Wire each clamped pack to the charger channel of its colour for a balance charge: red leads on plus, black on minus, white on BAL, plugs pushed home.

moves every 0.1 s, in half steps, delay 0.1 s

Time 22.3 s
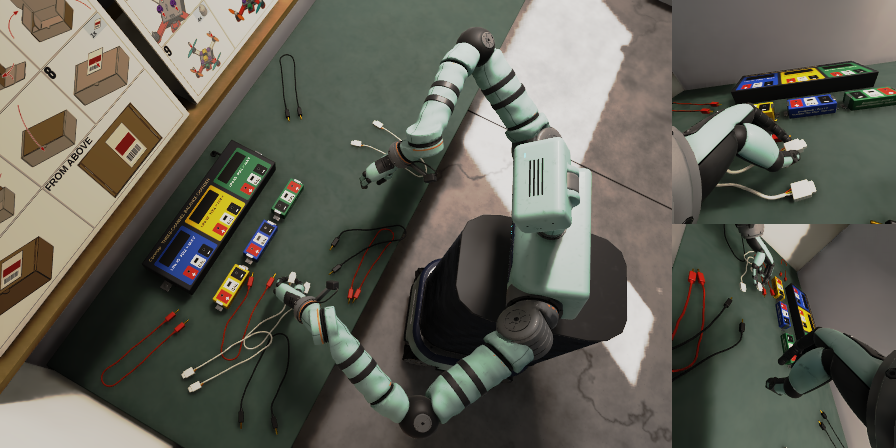C568 R547799400497600508405500467013t512521605i513557605m505536562e606752471 L499822344508579561598506480006t513474604i513449605m505463554e572807264

L498454510501518530500
L496462512499520532500
L496470514497518530500
L494476514497518530500
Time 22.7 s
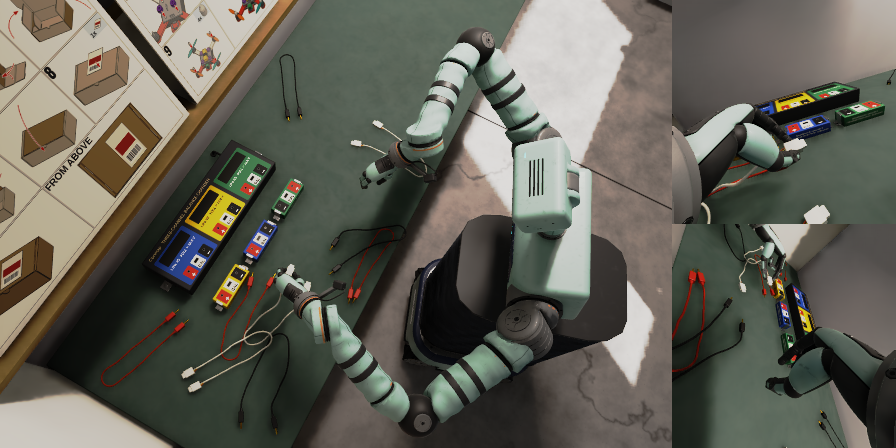C568 R547799400497600508405500467013t512521605i513557605m505536562e606752471 L497812346497581559589529465006t513474604i513449605m505462553e571807265

L494480516497520532500
L494482516497520532500
L494484518495520530500
L492486518493520530500
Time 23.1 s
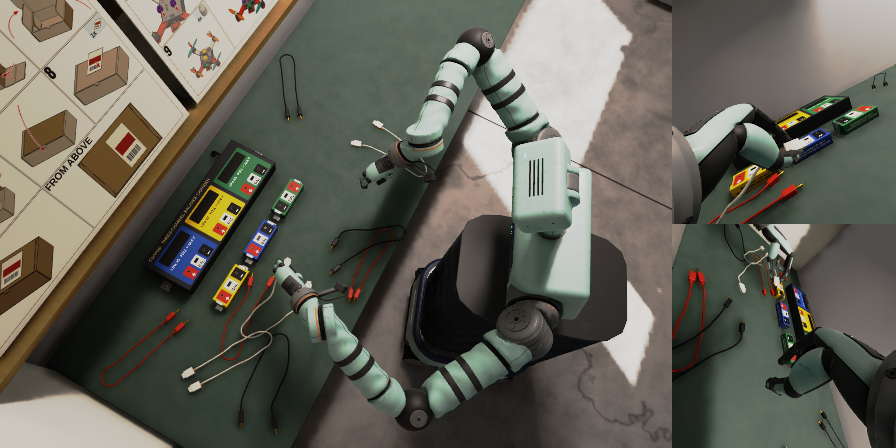C568 R547799400497600508405500467013t512521605i513557605m505536562e606752471 L495809350487580558573547451006t513474604i513449605m505462553e570811269

L492488518493518532500
L494490520493518530500i502508498
L492492520491518530500i501507498
L492490520489518530500i501508497
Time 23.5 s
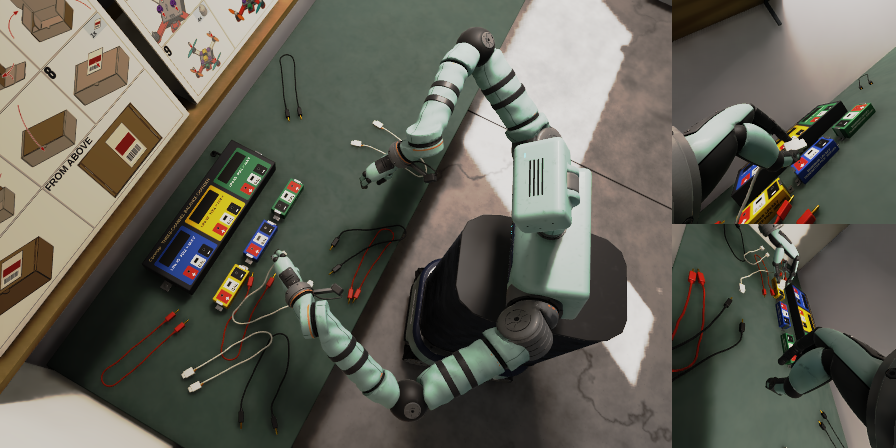C568 R547799400497600508405500467013t512521605i513557605m505536562e606752471 L492808353478580556556558440006t513474604i514449605m505462553e568813273

L492492520489520530500t501492498
L492494520489520530500i501507498
L490494518487518530500t501490498i502509498
L490494518485518530500t501489497i502510497
